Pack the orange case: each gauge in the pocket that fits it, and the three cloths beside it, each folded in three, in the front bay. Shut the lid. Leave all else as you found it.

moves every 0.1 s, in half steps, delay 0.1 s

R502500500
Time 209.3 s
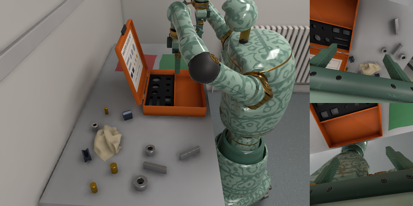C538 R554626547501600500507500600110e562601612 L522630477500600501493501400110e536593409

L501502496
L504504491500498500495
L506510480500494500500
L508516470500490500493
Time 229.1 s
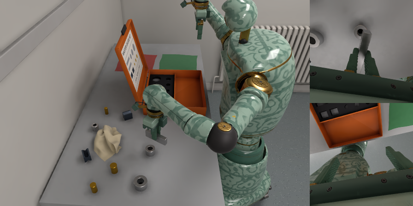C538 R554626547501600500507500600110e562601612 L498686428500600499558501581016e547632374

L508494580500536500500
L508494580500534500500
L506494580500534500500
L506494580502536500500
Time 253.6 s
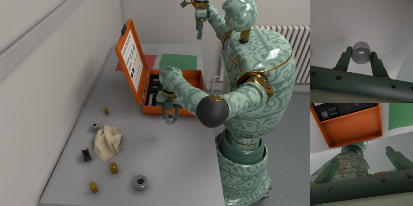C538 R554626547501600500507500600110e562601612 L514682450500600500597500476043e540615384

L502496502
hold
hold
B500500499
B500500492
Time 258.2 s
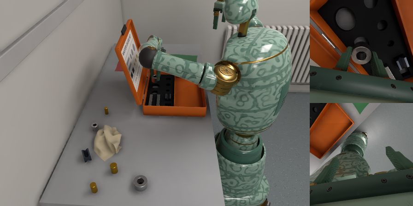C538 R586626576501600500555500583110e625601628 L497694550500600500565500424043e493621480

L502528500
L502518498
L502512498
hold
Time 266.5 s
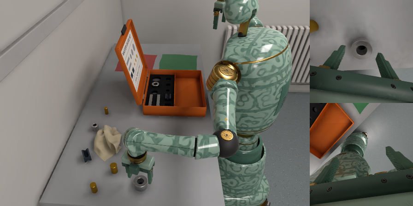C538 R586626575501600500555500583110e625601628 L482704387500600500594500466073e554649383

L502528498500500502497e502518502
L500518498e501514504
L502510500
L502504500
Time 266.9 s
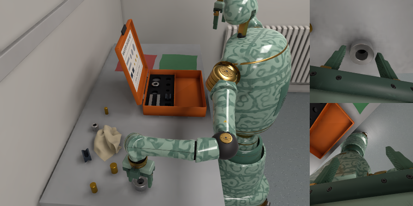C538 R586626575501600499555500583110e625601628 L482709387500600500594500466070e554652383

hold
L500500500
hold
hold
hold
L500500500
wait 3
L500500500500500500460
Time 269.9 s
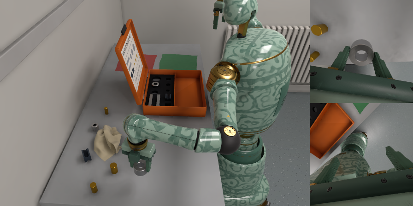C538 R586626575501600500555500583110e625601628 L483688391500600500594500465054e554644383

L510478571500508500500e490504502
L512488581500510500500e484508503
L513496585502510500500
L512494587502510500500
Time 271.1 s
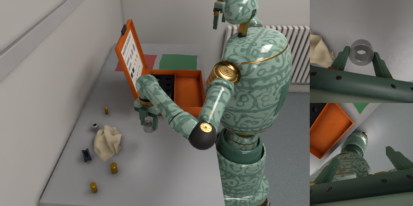C538 R586626575501600500555500583110e625601628 L491685443500600499585500448054e536644388

L514494589502510500500
L514494589502510500500
L514496589502510500500
L512496587502510500500
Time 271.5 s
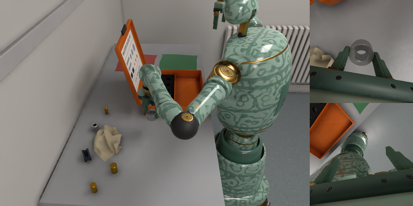C538 R586626575501600500555500583110e625601628 L493684462500600500581500442054e522640395

L512496587500510500500
L510496590500510500500
L508496590502510500500e437468574
L506498589502508500500e444470577
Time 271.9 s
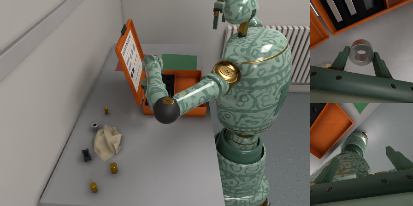C538 R586626575501600500555500583110e625601628 L496684480500600499577499436054e508634408

L506498589502508502500e449474580
L504498589502510500500
L502498589502510500500
L504498591502510500500
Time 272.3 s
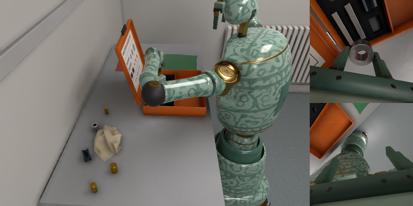C538 R586626576501600500555500583110e625601628 L497684499500600499572499431054e497628425

L504498591502510502500
L504498589502510502500
L502498589502510500500
L502498589502510500500
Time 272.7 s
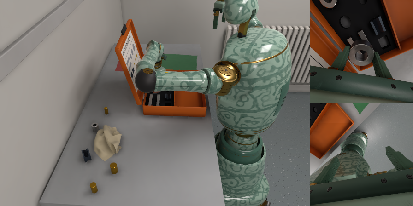C538 R586626576501600500555500583110e625601628 L497685517500600500567500426054e491626443

L504496591500510502500
L504496591500510502500
L504498589502510500500
L502498589502510500500
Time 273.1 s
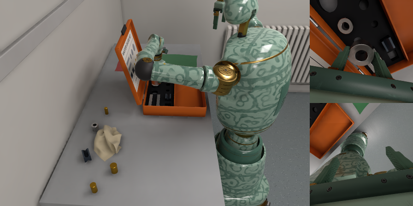C538 R586626576501600500555500583110e625601628 L498685536500600499561499421054e489625463

L502498589502510502500
L502498591502510502500
L504498589502510502500
L503502583502508502500
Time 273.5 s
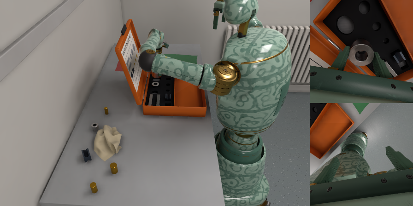C538 R586626576501600500555500583110e625601628 L499685554501600499555499417054e492625481

L501508575502508502500
L497522556
L495534536500504502500
L495540517
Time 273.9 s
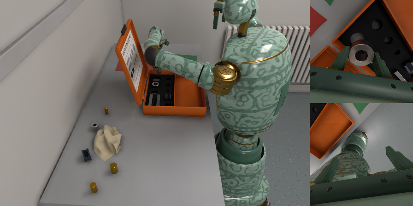C538 R586626576501600500555500583110e625601628 L499689568500600500552500414054e498627496

L495538507502502500500
L496534501
L496530499
L498522498
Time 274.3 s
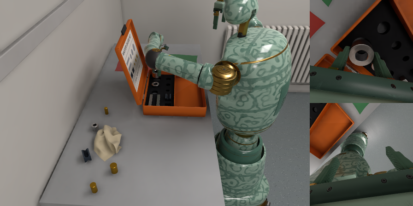C538 R586626576501600500555500583110e625601628 L498697570500600500551500414054e498633498

L498512498
L500504498
hold
L502496500
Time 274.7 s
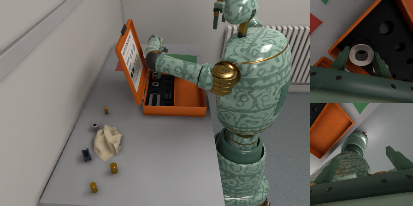C538 R586626576501600499555500583110e625601628 L498701570500600500551500414054e498635498

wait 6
L504498497
L503500495
L501504496
L502506498
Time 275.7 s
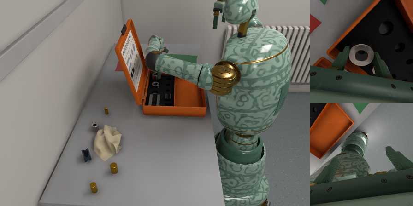C538 R586626576501600499555500583110e625601628 L498701569500600500551500414054e498635498

L502508500
L502512500
L502518500
L504518499
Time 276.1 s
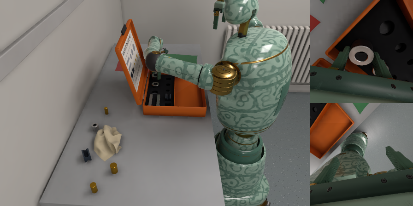C538 R586626575501600500555500583110e625601628 L498702569500600500551500414054e498636498

L506514499
L506512501
L508510500
hold
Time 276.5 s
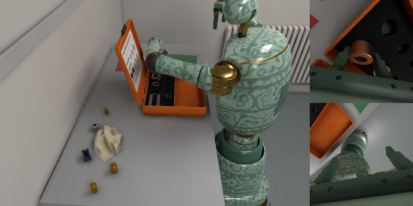C538 R586626575501600500555500583110e625601628 L497704569500600499551499414053e498637498

hold
L506504501
L506502501
L504496499500500502500
L502490500499500504500
L502486500496500509500
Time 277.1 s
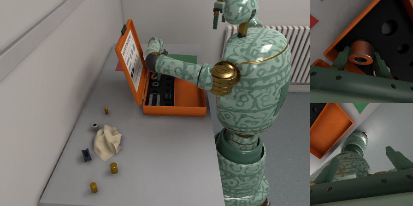C538 R586626576501600499555500583110e625601628 L497704569499600499551500414053e498637498

L500482500493502514500
L500484498489502518500
L500484498488500519500
L500486500488500519500
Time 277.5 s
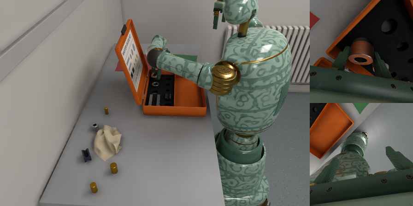C538 R586626576501600499555500583110e625601628 L497702569489599493551500414053e500633501

L500486500490500520500
L502492498490500520500
L502496498489500518500
L500498498488500519500
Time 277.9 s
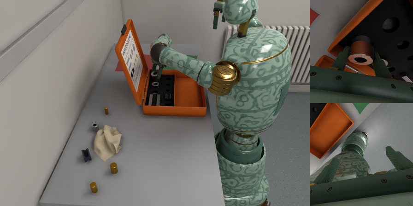C538 R586626576501600500555500583110e625601628 L497700569475596485551500414053e504630507

L502498500488500519500
L502498500489500518500
L502496500491500518500
L502498498493500514500
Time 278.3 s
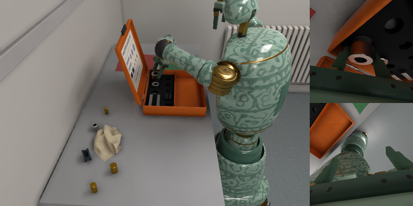C538 R586626576501600499555500583110e625601628 L497701569463590478551500414053e509628512

L502502498494500509500
L500504498
L502504500
L502500500500500502500
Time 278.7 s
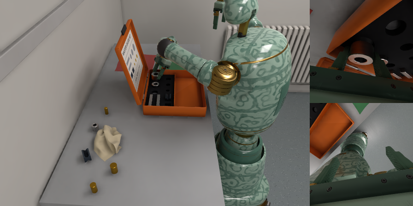C538 R586626576501600499555500583110e625601628 L497702568458587474551500414053e512628515

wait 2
L502496500
hold
L504498501
L505498503
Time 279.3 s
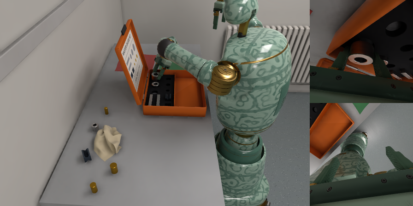C538 R586626576501600499555500583110e625601628 L497702569457587475551500414053e512629516

hold
L502496502
hold
hold
hold
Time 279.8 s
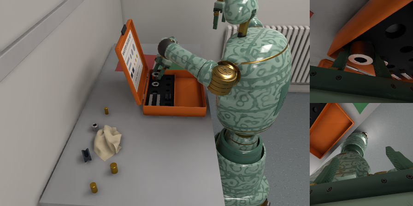C538 R586626576501600499555500583110e625601628 L498702569457587475551500414053e513629516

L502498498
hold
L502500498
L502502500
L502502500
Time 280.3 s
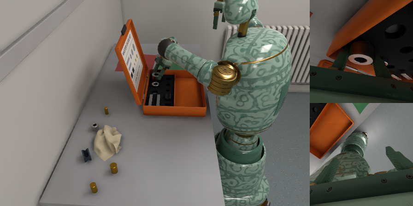C538 R586626576501600499555500583110e625601628 L498703569457587475551500414053e513629516

L502502500
hold
L500500500
hold
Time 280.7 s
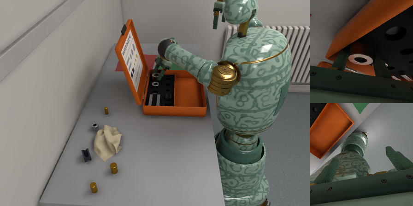C538 R586626576501600499555500583110e625601628 L498704569457587475551500414053e513630516

hold
hold
L502498498500500500510
L502498498500500500505
hold
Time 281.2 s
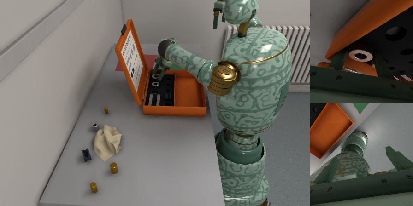C538 R586626575501600500555500583110e625601628 L498704569457587474551500414062e513630516

hold
hold
hold
L502492498
L502484498
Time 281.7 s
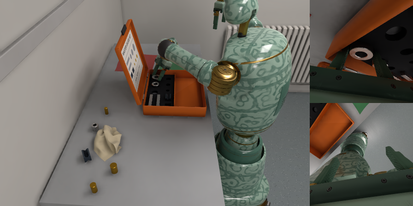C538 R586626576501600499555500583110e625601628 L498704569457587475551500414058e513630516

L501470496
L503456493
L502444489
L502440481502500498500
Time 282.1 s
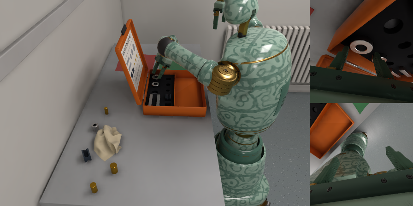C538 R586626576501600499555500583110e625601628 L498698568457587475551500414058e512626515

L501450457503496495500
L501464434505494493500e456468433
L499480416506492491500e444484415
L497490407508492488500e444488403
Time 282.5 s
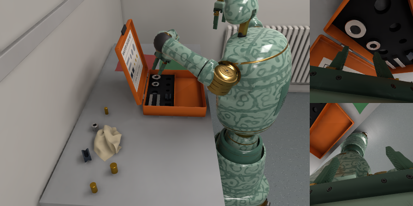C538 R586626576501600499555500583110e625601628 L498688560460589476552501415058e507617506

L498496400508490488500e448492396
L498496400508490488500
L498496400507490486500
L500496400507490486500
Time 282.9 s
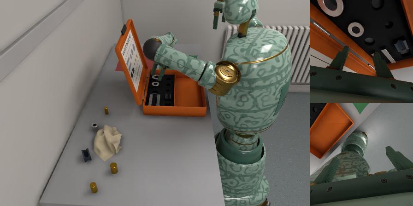C538 R586626576501600499555500583110e625601628 L497687541468593480557502418058e496615485

L500496400508490488500
L499494402508490488497
L499494402508490488500
L498496400508490488500
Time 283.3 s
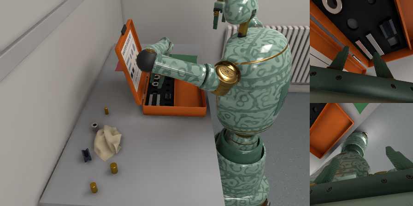C538 R586626576501600499555500583110e625601628 L497686520478596485563502422055e491616461

L498496400508490488500
L498494400507490486500
L497494403506492489500
L493496404506492489500
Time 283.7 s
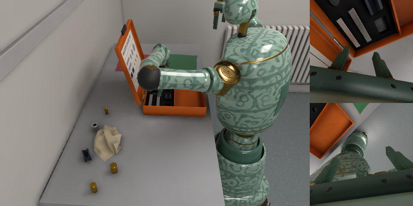C538 R586626576501600499555500583110e625601628 L496684500487599490568502427055e495620434

L485496405504492491500
L477496405503492493500
L467496409503492495500
L459498410
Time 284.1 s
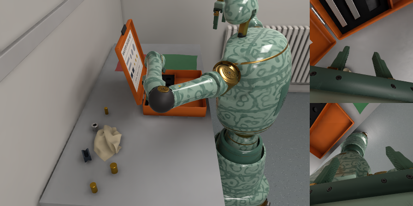C538 R586626575501600499555500583110e625601628 L493684480493600494572501430055e505628412

L455498409500494498500
L453498410500494498500
L455498409500494498500
L453498411500494498500
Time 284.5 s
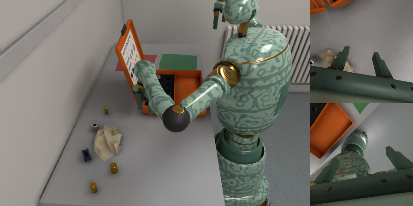C538 R586626576501600499555500583110e625601628 L484683462496600497574501433055e517637399

L453496411500494498500
L453496410500494500500
L455498409500494500500
L455498409500494498500
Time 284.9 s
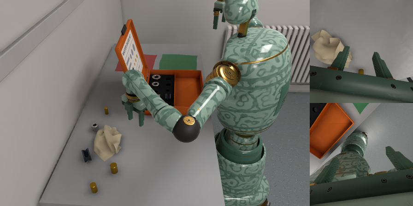C538 R586626576501600499555500583110e625601628 L475682444497600498577501436055e525643394

L453498410500494498500e511506496
L453498410500494498500e502504500
L453496410500494500500e498498500
L455498411500494500500
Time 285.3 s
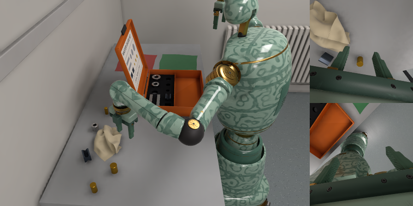C538 R586626575501600499555500583110e625601628 L465682425499600499580500439055e527644392

L456502415500494500500
L460510422500496498500
L472530444
L485546466498498500500
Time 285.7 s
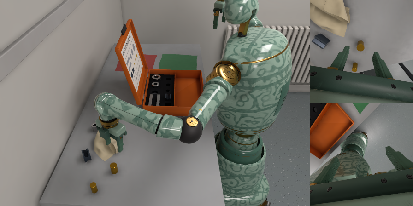C538 R586626575501600499555500583110e625601628 L456683408500600501582500442055e525642393

L495552485
L498548492
L500534498
L500522498
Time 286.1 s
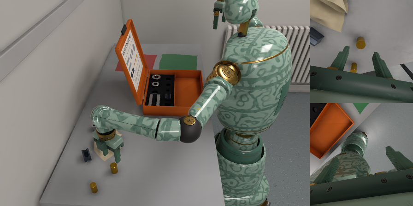C538 R586626575501600499555500583110e625601628 L454693404500600500582500443055e525642393

L502510500
hold
hold
hold
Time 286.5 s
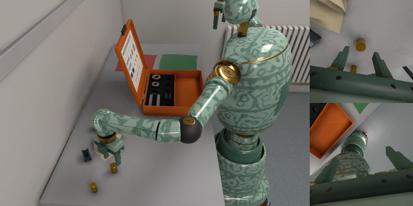C538 R586626575501600500555500583110e625601628 L454696404500600500582500443055e525643393

L500504500
L500510500500500500496
L500518500
L500526500500500500495
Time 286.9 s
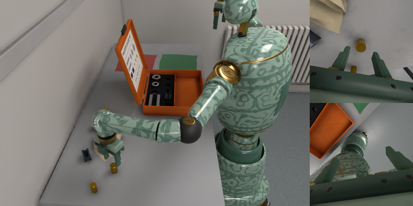C538 R586626575501600500555500583110e625601628 L454697404500600500582500443051e525643393

L500534500
L500540500500500500497
L500538500
L500530500
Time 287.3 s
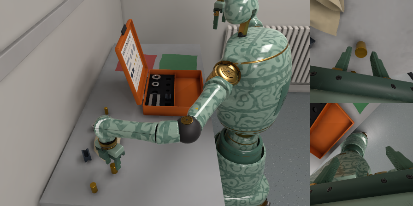C538 R586626575501600500555500583110e625601628 L454705404501600500582499443044e525643394

L500520500500500502500
L500512500
L502506500
hold
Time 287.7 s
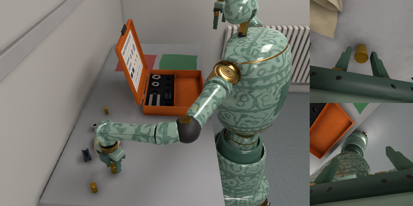C538 R586626575501600500555500583110e625601628 L454709404500600500582500443044e524643394

hold
hold
L500498500500500500460
L500500500500500500460
L500500500500500500463
